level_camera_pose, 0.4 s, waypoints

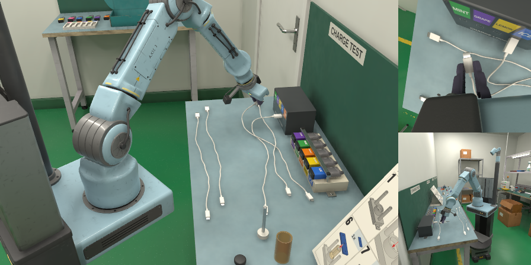R 187 643 1216, 40 87 28, 57 0 -82, 15. Base. Camera 1525, -2 54 84, 100 3 0
R547661554540587528557500418015 B500500500

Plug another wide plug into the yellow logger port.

R553664551547587515530500405000
